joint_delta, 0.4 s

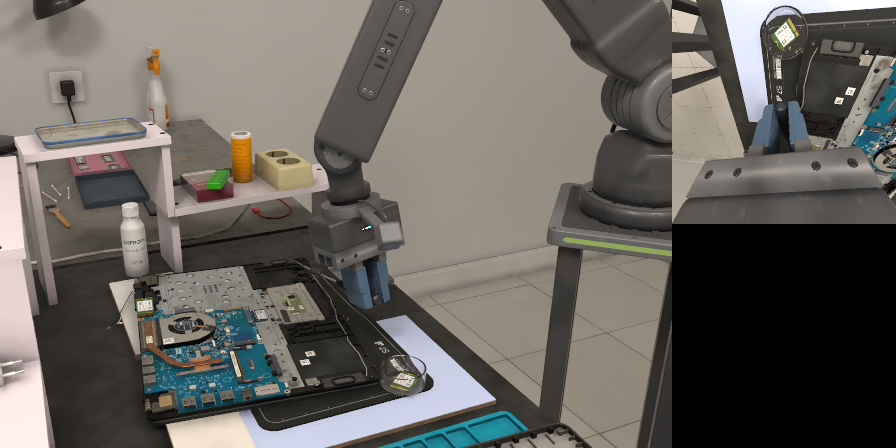R joints -34 37 119 14 35 59, 287 167 87, -21 2 -98, 59 80 -11, 15. Camera 42 901 477, 34 -87 -36, -93 -36 0

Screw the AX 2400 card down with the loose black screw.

R584454514448714233497
